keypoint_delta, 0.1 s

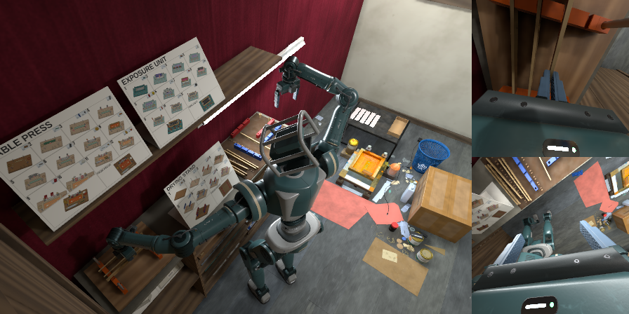R 247 932 1230, 0 100 0, 84 0 54, 110. L -512 1332 577, 1 100 1, 77 0 -63, 5. Base. Camera 1430, -1 74 67, 100 1 0

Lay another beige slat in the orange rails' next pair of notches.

L500504500496499503504499497 B500500500
